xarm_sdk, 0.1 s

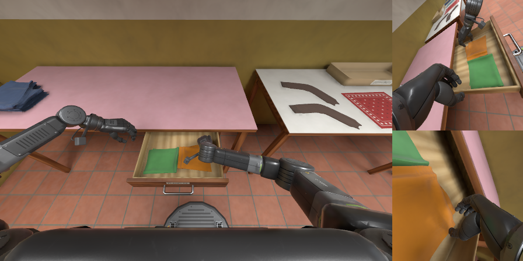R 455 -57 743, 15 -31 -94, 94 34 4, 48, tips 15 15 125, 21 78 126, 4 78 125, -12 79 122, -27 81 110. L 417 323 893, 2 -3 -100, -40 91 -4, 21, tips 15 -29 124, 21 -65 125, 4 -65 125, -13 -65 121, -28 -67 109. Base. Head 0 52. Camera 75 2 1413, 61 0 -80, 0 -100 0
right.set_servo_cartesian([454.6, -56.7, 743.0, 177.7, 20.3, 109.3])
right.set_gripper_position(421)
right.move_thumb(14.6, 15.4, 124.8)
right.move_index(20.8, 77.7, 125.6)
right.move_middle(4.2, 78.3, 125.2)
right.move_ring(-12.4, 78.8, 122.0)
right.move_little(-27.3, 80.6, 109.5)
left.set_servo_cartesian([416.9, 322.9, 892.5, -177.8, 0.1, -156.3])
left.set_gripper_position(190)
left.move_thumb(15.1, -28.5, 124.2)
left.move_index(21.1, -65.2, 125.2)
left.move_middle(4.1, -64.7, 125.2)
left.move_ring(-12.6, -65.2, 121.5)
left.move_little(-27.9, -67.0, 108.9)
base.move(0.0, 0.0, 0.0)
head.move(0.0, 51.6)

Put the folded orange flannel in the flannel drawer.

right.set_servo_cartesian([455.0, -56.9, 737.2, 177.5, 20.4, 109.2])
right.set_gripper_position(419)
right.move_index(20.8, 77.8, 125.6)
right.move_middle(4.3, 78.4, 125.1)
right.move_ring(-12.4, 79.0, 122.0)
right.move_little(-27.8, 80.4, 108.7)
left.set_servo_cartesian([416.9, 322.8, 892.5, -177.8, 0.1, -156.3])
left.move_thumb(15.1, -28.6, 124.2)
left.move_middle(4.2, -64.6, 124.7)
left.move_ring(-12.7, -65.6, 121.3)
left.move_little(-28.3, -67.9, 109.6)
base.move(-0.1, 0.0, 0.0)
head.move(0.1, 51.6)
